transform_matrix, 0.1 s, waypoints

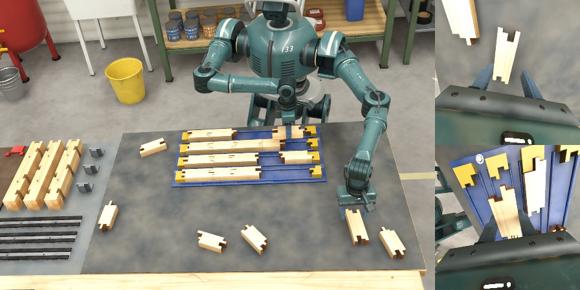R 302 123 96, 0 0 -100, 93 38 0, 43. L 592 442 68, 1 0 -100, 42 -91 1, 59. Base. Camera 1599 593 1332, -63 -38 -68, -42 90 -12
right matrix: -0.377 0.926 -0.001 0.302 0.926 0.377 0.002 0.123 0.002 0.000 -1.000 0.096; gripper: 0.043
left matrix: 0.907 0.421 0.007 0.592 0.421 -0.907 -0.004 0.442 0.004 0.006 -1.000 0.068; gripper: 0.059
base: 0.000 0.000 0.000

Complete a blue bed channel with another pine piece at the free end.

right matrix: -0.396 0.918 0.002 0.289 0.918 0.396 0.011 0.150 0.009 0.006 -1.000 0.086; gripper: 0.034
left matrix: 0.890 0.455 0.009 0.595 0.455 -0.890 0.007 0.455 0.011 -0.002 -1.000 0.060
base: 0.000 0.000 -0.001
